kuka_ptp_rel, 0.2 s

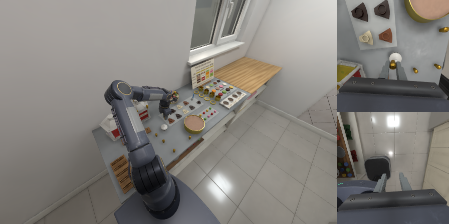R joints -27 -10 -30 118 -27 72 6, 301 -309 314, 0 0 -100, 0 -100 0, 35. L joints 70 39 47 91 -54 60 -19, 404 506 130, 0 1 -100, -25 -97 -1, 18. Torso joints 561. Base. Head 47 46. Camera 26 60 796, 47 51 -72, 74 -68 0

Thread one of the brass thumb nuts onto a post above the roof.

L: GRIP(14.7)
SET_base({forward -8.1, left 1.7, turn_left -0.36})
